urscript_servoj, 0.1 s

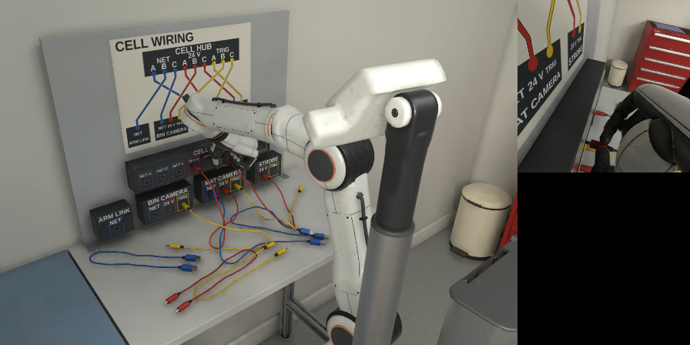R joints -5 10 90 -68 86 97, 676 -102 154, 40 -5 -92, -14 -99 -1, 0, tips 25 52 155, 27 78 156, 9 64 88, -14 62 79, -32 59 72. Torso joints 339. Base. Camera -317 573 772, 69 -55 -47, -62 -79 1
servoj([-0.0859, 0.1830, 1.5641, -1.1874, 1.4924, 1.6944])
rq_move(255)
set_thumb([0.025, 0.052, 0.155])
set_index([0.027, 0.078, 0.156])
set_middle([0.009, 0.064, 0.088])
set_ring([-0.014, 0.062, 0.079])
set_little([-0.032, 0.059, 0.072])
set_torso([0.339])
set_base([0.000, 0.000, 0.0000])

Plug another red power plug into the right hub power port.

servoj([-0.0861, 0.1919, 1.5532, -1.1883, 1.4939, 1.6943])
set_thumb([0.026, 0.063, 0.149])
set_index([0.028, 0.068, 0.151])
set_middle([0.009, 0.064, 0.089])
set_ring([-0.015, 0.062, 0.078])
set_little([-0.031, 0.059, 0.072])
set_base([0.000, 0.000, -0.0001])
